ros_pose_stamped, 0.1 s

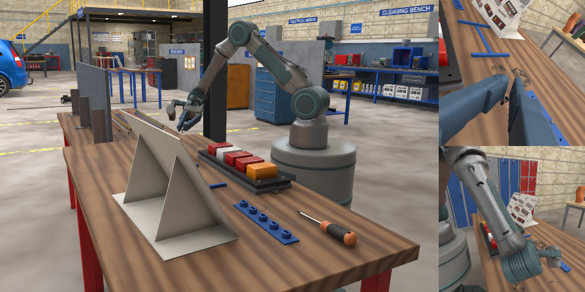R 436 -346 976, 65 64 -41, 74 -66 14, 7. Base. Camera 1087 1058 1301, -50 -83 -25, -86 51 1
pose: {position: {x: 0.4358, y: -0.3464, z: 0.9764}, orientation: {x: -0.751, y: -0.377, z: -0.515, w: 0.167}}
gripper: {position: 0.0073}
base: {forward: 0.0000, left: 0.0000, turn_left: 0.000}

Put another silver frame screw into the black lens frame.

pose: {position: {x: 0.3842, y: -0.3010, z: 0.9751}, orientation: {x: -0.737, y: -0.404, z: -0.511, w: 0.181}}
gripper: {position: 0.0069}
base: {forward: 0.0000, left: 0.0001, turn_left: 0.000}
